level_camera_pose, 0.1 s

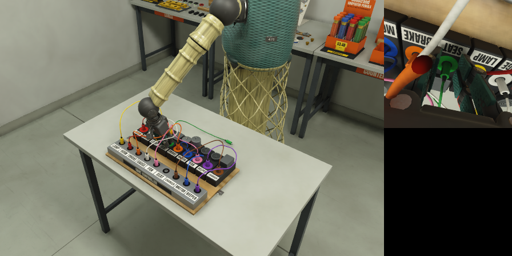R -132 951 1166, 23 95 23, -76 2 65, 31. Base. Camera 1034, -1 60 80, 100 1 0
R467738541523595523424502565031 B500500500

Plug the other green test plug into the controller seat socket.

R467728541521595522422502563030
